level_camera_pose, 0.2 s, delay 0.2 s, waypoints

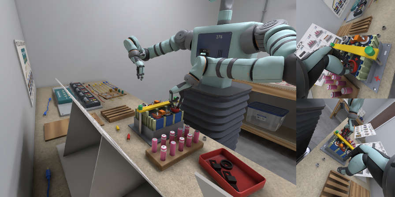R -42 172 818, 0 100 0, 43 0 -90, 15, tips 13 20 104, 13 58 105, 5 36 62. L 129 253 614, 0 100 0, 99 0 13, 5, tips 13 -25 105, 13 -51 106, 5 -36 62. Base. Camera 378, 1 34 94, 100 -2 0
R490543454500600500543500410015t500500500i500500500m500500500 L532563403500600500599500513005t500500500i500500500m500500500 B500500500

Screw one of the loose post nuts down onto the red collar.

R490543454501600500543500410015i501500500 L532563403500600500599500511000t501488497i501508497m500500498
